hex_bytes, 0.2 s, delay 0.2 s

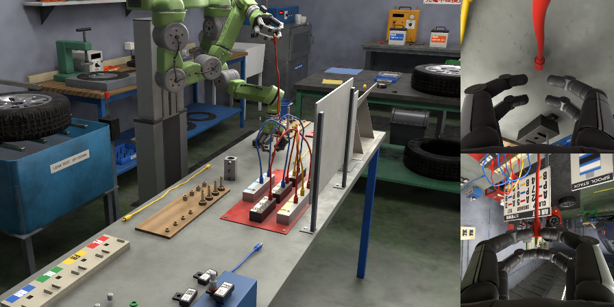R 180 194 1910, 50 46 -74, 82 1 57, 9, tips 18 -12 132, 18 12 131, -18 3 130, -18 -7 130. L 189 702 2013, 1 100 9, -99 3 -16, 27, tips 18 21 130, 18 -21 130, -18 -21 130, -18 21 130. Base. Camera 720, 0 34 94, 100 -1 0

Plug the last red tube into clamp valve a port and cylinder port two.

8017FD7F8800800800FFF8008008008008008008008008008008008008237FF7FE800800800C90800800800800800800800800800800800800800800800
